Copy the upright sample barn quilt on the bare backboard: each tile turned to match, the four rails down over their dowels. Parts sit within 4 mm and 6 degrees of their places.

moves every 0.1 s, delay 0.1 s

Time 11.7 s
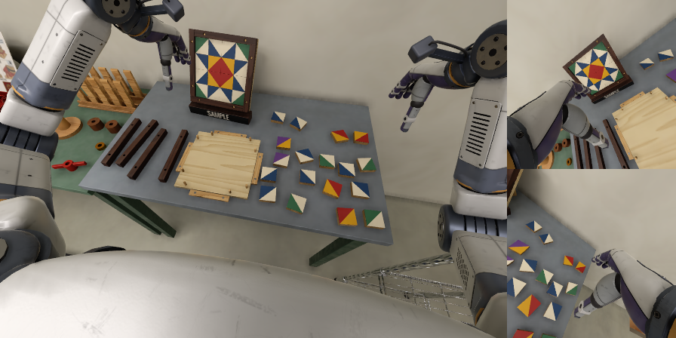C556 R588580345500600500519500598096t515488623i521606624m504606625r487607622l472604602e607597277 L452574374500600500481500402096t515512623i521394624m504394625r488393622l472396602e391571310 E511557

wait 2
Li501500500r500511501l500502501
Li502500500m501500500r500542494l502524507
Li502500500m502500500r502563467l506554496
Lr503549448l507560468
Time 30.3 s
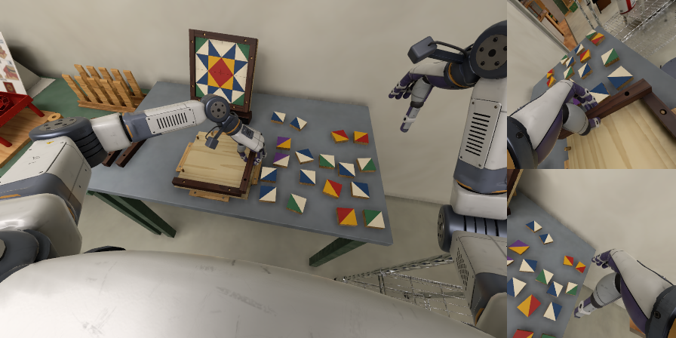C556 R588580345500600500519500598096t515488623i521606624m504606625r487607622l472604602e607597277 L499639350500600500402500519017t515472624i524440626m506439625r490457556l478458551e407579318 E511557

L501505500
L500505500
L499505500
L498503500
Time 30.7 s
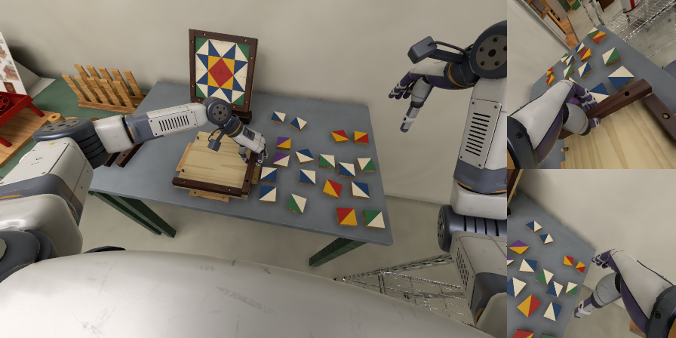C556 R588580345500600500519500598096t515488623i521606624m504606625r487607622l472604602e607597277 L500641350500600499401500516017t515472624i524440626m506439625r490457556l478458551e407580318 E511557

L498502500
L499502500
hold
L501502500
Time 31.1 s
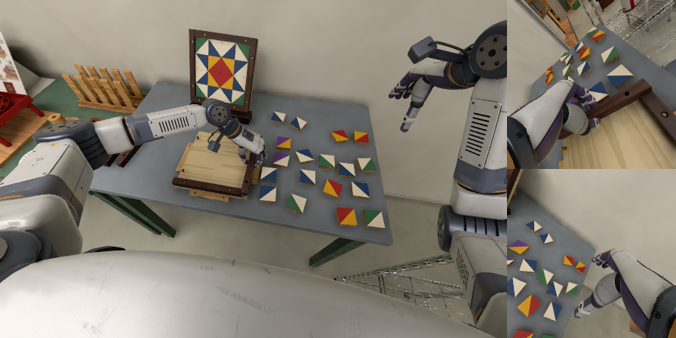C556 R588580345500600500519500598096t515488623i521606624m504606625r487607622l472604602e607597277 L499642350500600499401500516017t515472624i524440626m506439625r490457556l478458551e407581317 E511557

L500502500
L500504500i499509497m500504498
L499505500
L500506500
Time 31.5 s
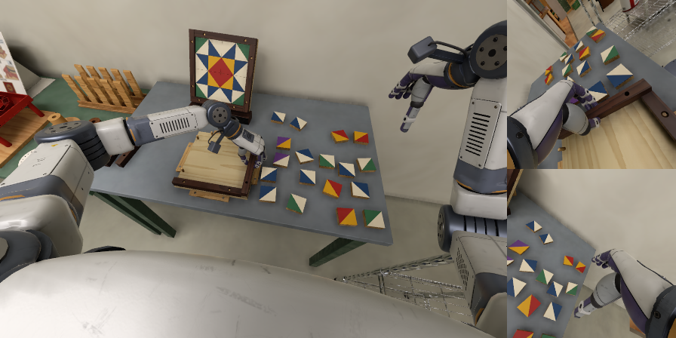C556 R588580345500600500519500598096t515488623i521606624m504606625r487607622l472604602e606597277 L499644350500600499401500516017t515472624i524440626m506439625r490457556l478458551e407581317 E511557

L500506500
L500506500
L500506500
L500505500
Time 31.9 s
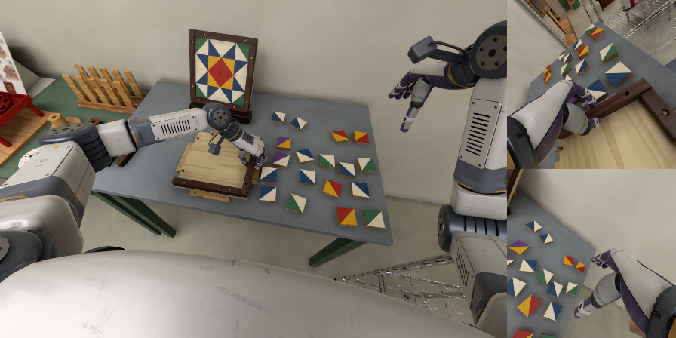C556 R588580345500600500519500598096t515488623i521606624m504606625r487607622l472604602e606597277 L499646350500600499401500516017t515472624i524440626m506439625r490457556l478458551e407583317 E511557

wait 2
Lt501489497i498507497m500503499
Lt500496499i499503499m500501500
Lt500501500i500499500m500499500
Lt500503500i501497500m500497500
